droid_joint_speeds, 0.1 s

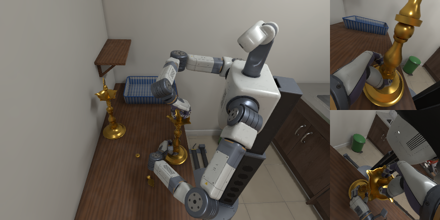R joints 95 -9 -87 83 129 -108 -112, 328 104 1120, 0 0 -100, -87 -50 0, 33, tips 15 23 124, 24 71 126, 7 71 125, -10 40 66, -21 39 59. L joints 24 50 -59 97 119 -54 -36, 332 103 850, -61 -47 -64, -53 84 -11, 41, tips 15 -17 124, 24 -77 125, 7 -70 126, -10 -43 56, -22 -42 51. Torso joints 769. Base. Camera 261 772 1721, 16 -75 -64, -97 -24 4

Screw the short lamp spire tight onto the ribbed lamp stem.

[0.00, 0.04, -0.04, 0.04, 0.02, 0.09, 0.05, 0.77, 0.000, 0.000, 0.000, 0.000, -0.010, 0.000, 0.000, 0.000, 0.000, 0.000, 0.000, 0.000, 0.000, 0.000, 0.000, -0.01, -0.02, 0.00, -0.04, 0.00, 0.00, -0.03, 0.73, 0.000, 0.000, 0.000, 0.000, 0.000, 0.000, 0.000, 0.000, 0.000, 0.000, 0.000, 0.000, 0.000, 0.000, 0.000, 0.014, 0.000, 0.000, 0.00]
